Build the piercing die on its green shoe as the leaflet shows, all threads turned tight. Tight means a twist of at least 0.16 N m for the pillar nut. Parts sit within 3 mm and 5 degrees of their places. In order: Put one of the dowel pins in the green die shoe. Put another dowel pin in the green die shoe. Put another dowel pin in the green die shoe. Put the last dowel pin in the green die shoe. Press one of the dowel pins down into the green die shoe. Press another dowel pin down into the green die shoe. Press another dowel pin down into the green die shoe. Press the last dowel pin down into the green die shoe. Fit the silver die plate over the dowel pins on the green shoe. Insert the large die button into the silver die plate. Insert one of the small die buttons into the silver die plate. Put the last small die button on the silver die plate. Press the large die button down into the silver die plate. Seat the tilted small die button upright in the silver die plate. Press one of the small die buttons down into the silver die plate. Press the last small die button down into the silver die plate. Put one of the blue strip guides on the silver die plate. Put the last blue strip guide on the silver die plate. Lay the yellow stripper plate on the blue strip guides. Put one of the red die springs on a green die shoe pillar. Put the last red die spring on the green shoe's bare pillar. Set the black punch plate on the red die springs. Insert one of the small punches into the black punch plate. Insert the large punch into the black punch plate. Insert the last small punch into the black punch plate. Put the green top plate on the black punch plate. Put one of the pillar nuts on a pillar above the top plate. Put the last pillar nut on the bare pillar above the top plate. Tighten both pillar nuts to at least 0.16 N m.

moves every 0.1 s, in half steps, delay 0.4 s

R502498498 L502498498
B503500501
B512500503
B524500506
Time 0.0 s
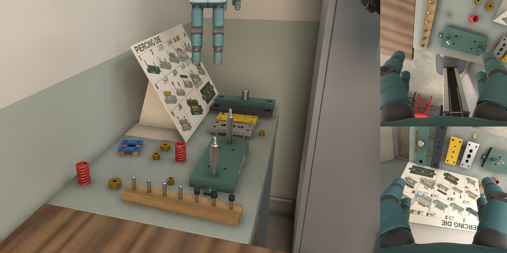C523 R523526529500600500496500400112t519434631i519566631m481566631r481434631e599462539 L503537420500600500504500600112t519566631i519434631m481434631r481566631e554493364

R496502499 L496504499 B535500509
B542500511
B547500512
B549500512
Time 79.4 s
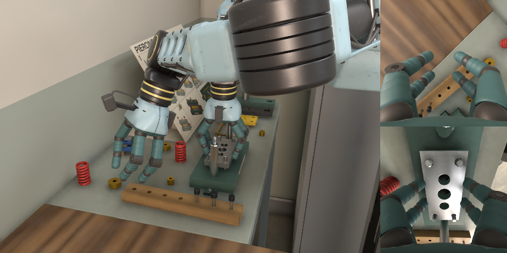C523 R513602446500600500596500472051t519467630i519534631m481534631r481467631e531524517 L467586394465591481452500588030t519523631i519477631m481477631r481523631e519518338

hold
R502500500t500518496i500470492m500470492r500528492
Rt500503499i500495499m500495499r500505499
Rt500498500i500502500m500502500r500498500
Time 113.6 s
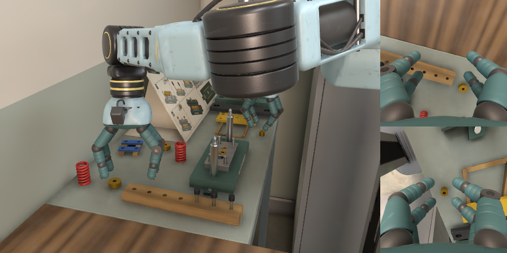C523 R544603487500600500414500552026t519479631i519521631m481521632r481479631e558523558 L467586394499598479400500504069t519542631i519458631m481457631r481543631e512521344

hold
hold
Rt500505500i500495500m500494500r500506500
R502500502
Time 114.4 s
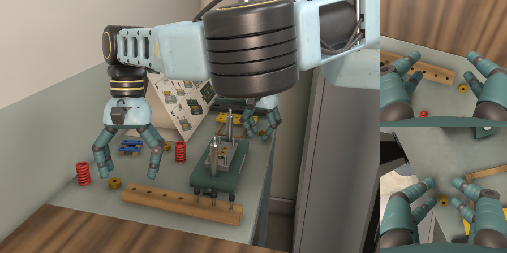C523 R544610487500600500414500552021t519481631i519519631m481519632r481482631e557527557 L467586394499598479400500504069t519542631i519458631m481457631r481543631e512521344

Rt500506497i500491496m500488495r500511495
Rt500507498i500489496m500487495r500513495
Ri500492497m500488495
Rm500488495
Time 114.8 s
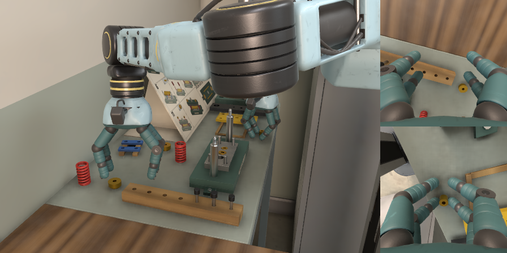C523 R544611487500600500414500552012t519486631i519514631m481515632r481485631e557527557 L467586394499598479400500504069t519542631i519458631m481457631r481543631e512521344

Ri500498499
R502498500t500496501i500506502m500496498r500504499
hold
Rt500498501i500503501m500494498r500506498
Rt500503499i500496499m500489496r500511496
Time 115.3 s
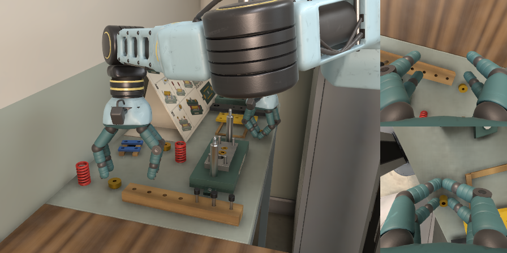C523 R544611487500600500414500552000t519492629i519505627m481513631r481487631e557527557 L467586394499598479400500504069t519542631i519458631m481457631r481543631e512521344

R502494500t500504498i500493497m500487495r500513495
R502486498500504500500m500488495
R501464492500524500500
R499444480500550500500t500501500i500498499r500512495
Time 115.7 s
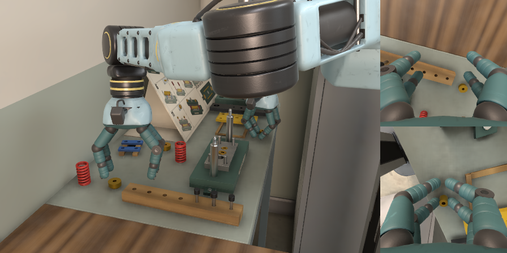C523 R544610487500600500414500552005t519489630i519510629m481514631r481486631e557527557 L467586394499598479400500504069t519542631i519458631m481457631r481543631e512521344

R496436460500580500500t500496502i500506503m500496499r500504499
R490442439500602500500
R484456426500618500500t500498501i500503501m500494498r500506498
R479466420500624500500t500503499i500496498m500489496r500511496 L502500500
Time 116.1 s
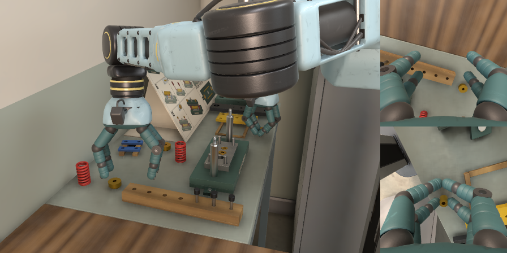C523 R543607487500600500418500557000t519492628i519505627m481513631r481487631e557526557 L467586394499598479400500504069t519542631i519458631m481457631r481543631e512521344

R473474419500624500500t500505498i500493497m500487495r500513495
R470478422498624500500e451526431
R462482425498624502500t500502499 Le496492503
R458486428498626502500t500498501i500502501m500492497r500508497
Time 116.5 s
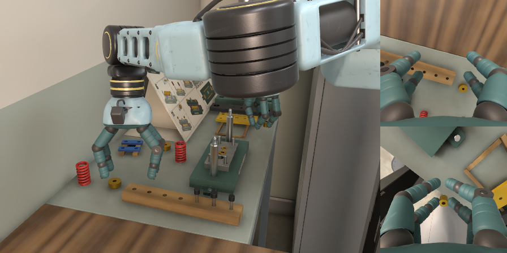C523 R541598477500600500462500593005t519488630i519509629m481514631r481486631e552527552 L467586394499598479400500504069t519542631i519458631m481457631r481543631e512521344

R451490431500626502500t500496501i500506502m500496498r500504498
R447494433500626500500t500496501
R442498438500624500500t500501500i500500499m500492497r500508497
R439502445498624502500t500504499i500494498m500487495r500513495
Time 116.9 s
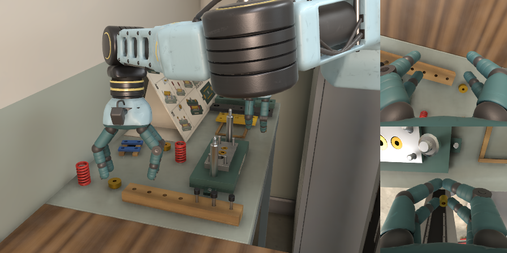C523 R536595464500600500532500595000t519492628i519505627m481513631r481487631e543532541 L467586394499598479400500504069t519542631i519458631m481457631r481543631e512520344

R433508450498624502500t500504498i500493497
R432514456498622502500m500488495
R440528467500604502500i500498499r500512495
R456538477500580502500t500499501i500502501m500492497r500508497
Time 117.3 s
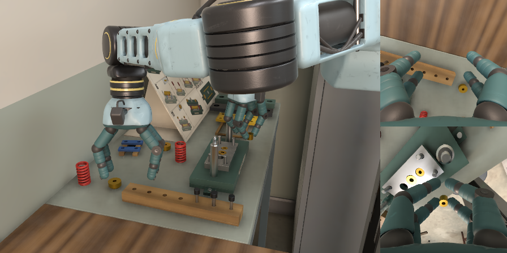C523 R526594453501600501586499550003t519489629i519509628m481513631r481486631e538537529 L467586394499598479400500504069t519542631i519458631m481457631r481543631e512520345

R476532488500548502500t500496502i500506503m500497499r500504499
Rt500498501i500504502m500495498r500506498
R498506502t500502499i500498499m500489496r500511496
Rt500504498i500494497m500487495r500513495
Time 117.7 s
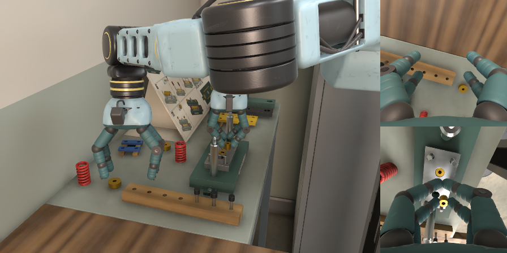C523 R515597445501600500599499487000t519491628i519505627m481513631r481487631e536541520 L467586394499598479400500504069t519542631i519458631m481457631r481543631e512520345

hold
Rm500488495r500512495
Rt500501500i500498499
Rt500496502i500506502m500496498r500504498
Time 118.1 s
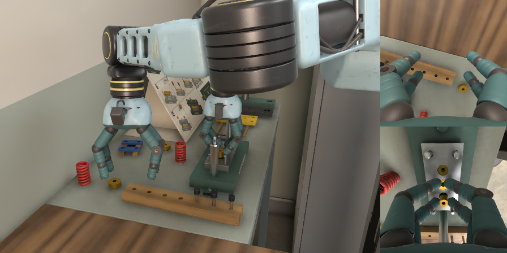C523 R513600444501600500596500472001t519490629i519507628m481513631r481487631e536543517 L467586394499598479400500504069t519542631i519458631m481457631r481543631e512520345

R503498504m500496499
Rt500498501i500503502m500494498r500506498
Rt500503499i500496499m500489496r500511496
Rt500505498i500493497m500487495r500513495
Rr500512495
Rt500502499m500488495
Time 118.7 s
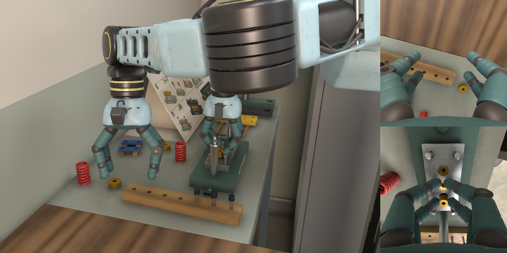C523 R513600444500600500596500472004t519489630i519509628m481514631r481486631e536543517 L467586394500598479400500504069t519542631i519458631m481457631r481543631e512520345

Rt500498501i500502501m500492497r500508497
R502498500504500499500t500496502i500506503m500496499r500504499
R502498500512500496500i500506502
R502498502515500496500t500500499i500499500m500492497r500508497
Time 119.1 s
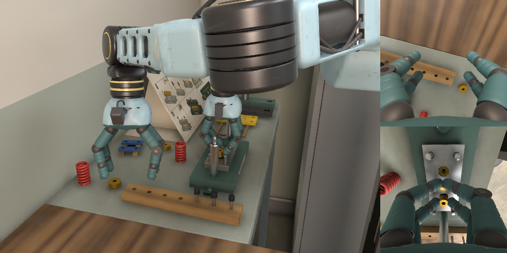C523 R513600444500600500596500472000t519492628i519505627m481513631r481487631e536543517 L467586394499598479400500504069t519542631i519458631m481457631r481543631e512520345

R502502502t500504498i500493497m500487495r500513495
Ri500493497
R504502499m500488495r500512495
R504500497i500498499
R502500498498500502500t500496501i500506502m500496498r500504498
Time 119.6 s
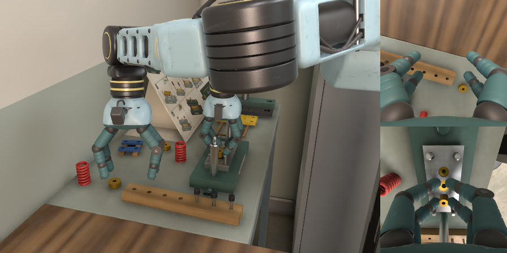C523 R513600444502600505596500472005t519489630i519510629m481514631r481486631e535542514 L467586394499598479400500504069t519542631i519458631m481457631r481543631e512520345

R502502500492500503500
R503504504486500504500t500498501i500503501m500494498r500506498
R505504507485500504500t500503499i500496498m500489495r500511495
Rt500505498i500493497m500487495r500513495
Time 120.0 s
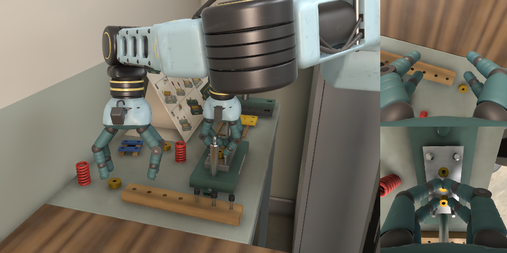C523 R513600444502600508596500472000t519491628i519505627m481513631r481487631e535542513 L467586394499598479400500504069t519542631i519458631m481457631r481543631e512520345

R503502504m500488495r500512495
Ri500497499
Rt500499501i500502501m500492497r500508497
Rt500496502i500506503m500496499r500503499
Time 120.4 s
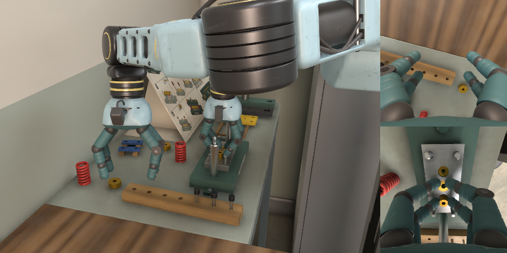C523 R513601444501600502596500472003t519489629i519509628m481513631r481486631e536543516 L467586394500598479400500504069t519542631i519458631m481457631r481543631e512520345

hold
Rt500500499i500499500m500492497r500508497
Rt500504498i500494497m500488495r500513495
hold
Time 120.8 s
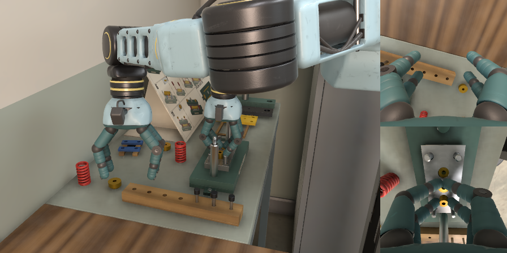C523 R513601445500600500596500472000t519492628i519505627m481513631r481487630e537544517 L467586394499598479400500504069t519542631i519458631m481457631r481543631e512520345

R503500504m500488495
hold
hold
Rt500496502i500506502m500496499r500503499
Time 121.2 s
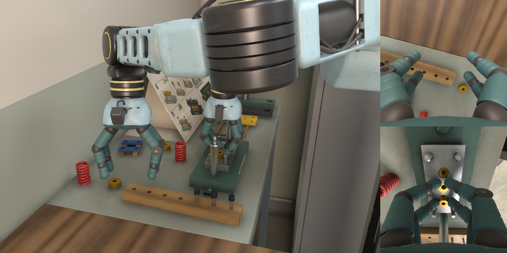C523 R513601445500600500596500472001t519490628i519507628m481513631r481487630e537544517 L467586394499598479400500504069t519542631i519458631m481457631r481543631e512520345

hold
Rt500498501i500503501m500494498r500506498
Rt500503499i500496499m500489496r500511496
Rt500502499i500496499m500491496r500509496
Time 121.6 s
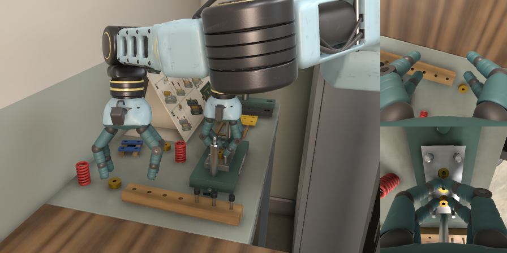C523 R513601445500600500596500472000t519492628i519505627m481513631r481487630e537544518 L467586394499598479400500504069t519542631i519458631m481457631r481543631e512520345

Rt500497501i500503501m500498499r500502499
Rt500490502i500512503m500506500r500495500
Rt500489502i500514503m500508501r500492501
Rm500508501r500492501
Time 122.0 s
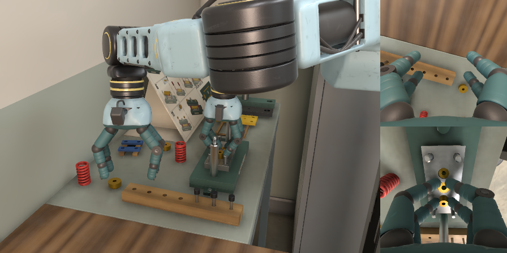C523 R513601445500600500596500472004t519489629i519509629m481513631r481486631e537544518 L467586394499598479400500504069t519542631i519458631m481457631r481543631e512520345

Rm500505500r500495500
Rr500498500
Rm500502500
Rm500501500
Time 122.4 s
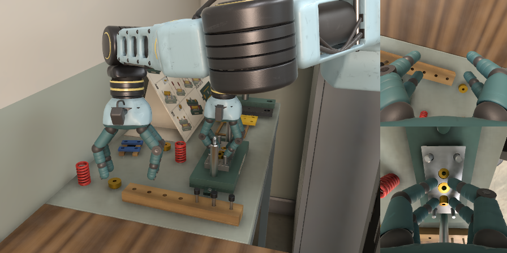C523 R513602445500600500596500472018t519482631i519516630m481517631r481483631e537544518 L467586394499598479400500504069t519542631i519458631m481457631r481543631e512520345

Rm500499500
hold
Ri500501500
Rt500499500
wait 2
R515482506508500499500t500491500i500509500m500509500r500492500
R530470508515500496500
R542474512521500495500t500494500r500493500
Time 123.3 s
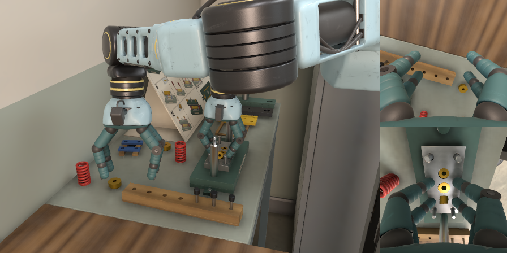C523 R513601445500600500596500472027t519478631i519521631m481521631r481478631e537544518 L467586394499598479400500504069t519542631i519458631m481457631r481543631e512520345

R545492513521500495500
R534504511515500496500
hold
R509502505
hold
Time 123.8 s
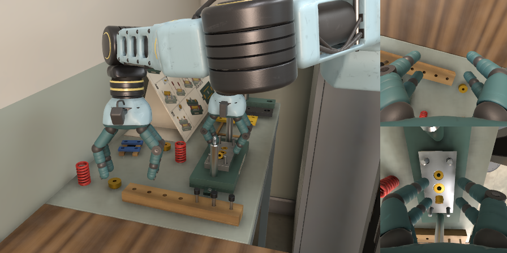C523 R517598446502600506596500472043t519470631i519529631m481529631r481471631e536542516 L467586394500598479400500504069t519542631i519458631m481457631r481543631e512520345

hold
hold
R502500500
R502502500
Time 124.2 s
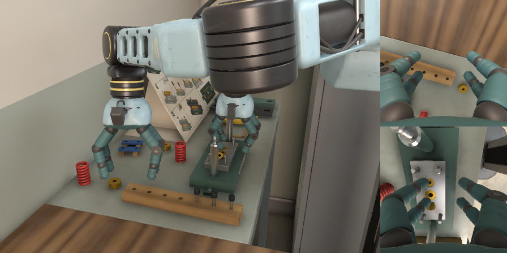C523 R521599447503599513596500472044t519470631i519530631m481530631r481470631e535542515 L467586394500598479400500504069t519542631i519458631m481457631r481543631e512520345

R502506500
R502510502
R502514502
R500518502
R500518502
R500520502
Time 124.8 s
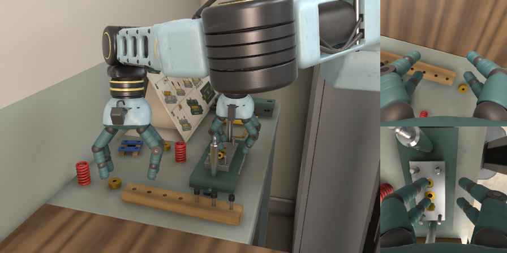C523 R521599447504599513596500472044t519470631i519530631m481530631r481470631e535542515 L467586394499598479400500504069t519542631i519458631m481457631r481543631e512520345

R500522502502500498500
R502526502
Rr500498502
Rr500498503
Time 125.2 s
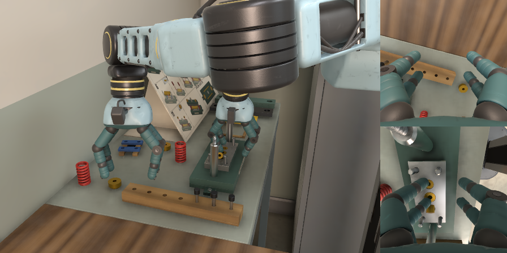C523 R521601447503599513596501472044t519470631i519530631m481530631r481470630e536543515 L467586394499598479400500504069t519542631i519458631m481457631r481543631e512519345

Rr500497504
Rr500497505
hold
Rr500496505
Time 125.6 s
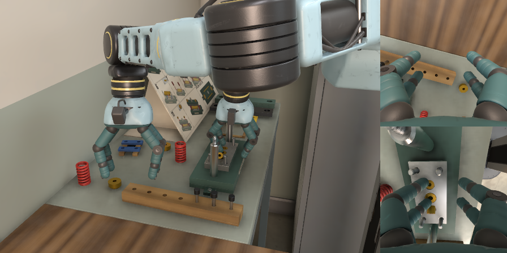C523 R520602447501599513596503472044t519470631i519530631m481530631r481471628e536543515 L467586394499598479400500504069t519542631i519458631m481457631r481543631e512519345

R502524502r500496505
R502528502
R502530502r500495505
hold
Rr500494505
Rr500494505
Rr500493505
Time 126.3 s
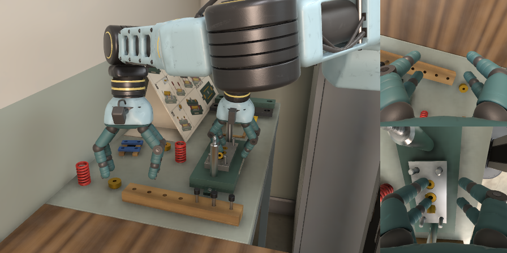C523 R520602447500599513596504471044t519470631i519530631m481530631r481472630e536543515 L468586394499598479400500504069t519542631i519458631m481457631r481543631e512520345

Rr500493505
R502528502t500494500i500506500m500506500r500486505
R502510502t500492500i500508500m500508500r500482504
R504490501502496488500r500481503
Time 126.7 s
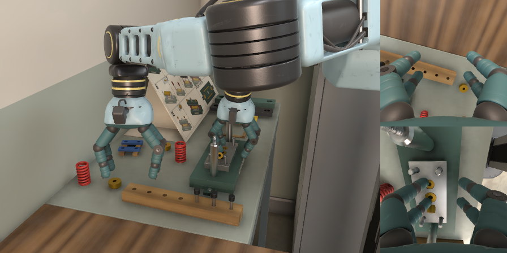C523 R520602447499599512596505471044t519470631i519530631m481530631r481472630e536543515 L468586394499598479400500504069t519542631i519458631m481457631r481543631e512520345

R500476502500484490500r500480502
R498464502495468493500r500482500
R496464499489444496500r500488499
R499472494484426499500r500505498
R497486492482422499500r500510498
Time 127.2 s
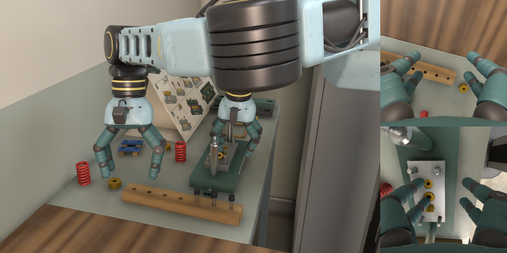C523 R521601447500599512596503472057t519463631i519536631m481536631r481466633e536543515 L468586394499598479400500504069t519542631i519458631m481457631r481543631e512520345

R495498491484428499500r500509498
R495502495490452498500
R498502498494474499500
hold
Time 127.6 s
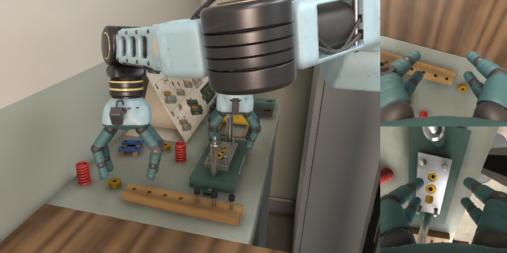C523 R520596447500600508600500498059t519462631i519538631m481538631r481453633e535540517 L467586394499598479400500504069t519542631i519458631m481457631r481543631e512520344

R502500502
hold
hold
R502514500
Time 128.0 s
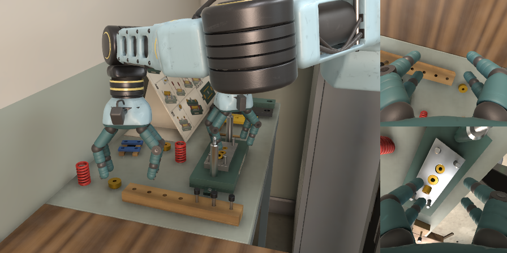C523 R519596445500600501595500530059t519462631i519538631m481538631r481462631e535538519 L467586394500598479400500504069t519542631i519458631m481457631r481543631e512519345

R502524502
R503528506
R504520510
R505510509
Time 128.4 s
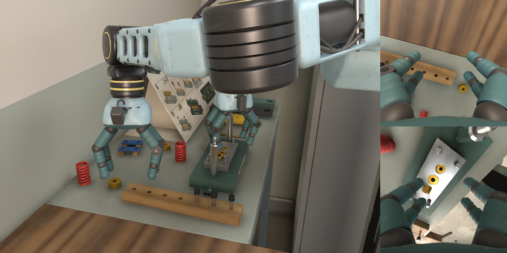C523 R519596445500600500595500531059t519462631i519538631m481538631r481462631e535538520 L467586394499598479400500504069t519542631i519458631m481457631r481543631e512519345

R505500509
R505498509
R504496510
R504498512r500502500
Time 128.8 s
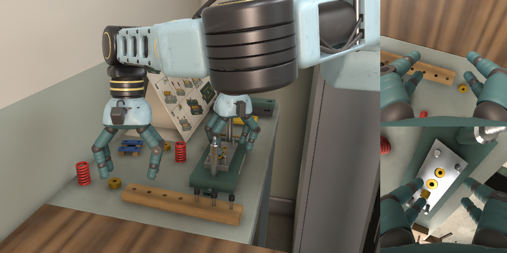C523 R519599446500600500595500531059t519462631i519538631m481538631r481462631e536540520 L467586394499598479400500504069t519542631i519458631m481457631r481543631e512520345

R504498512r500503500
R506498511
R506498511r500505500
R506500511
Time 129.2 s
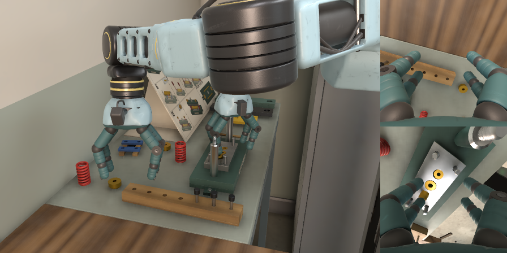C523 R519599447500600500595500531059t519462631i519538631m481538631r481460631e536540521 L467586394499598479400500504069t519542631i519458631m481457631r481543631e512520345

R506498511r500505500
R505500509r500506500
R505500509
R505502507r500505500
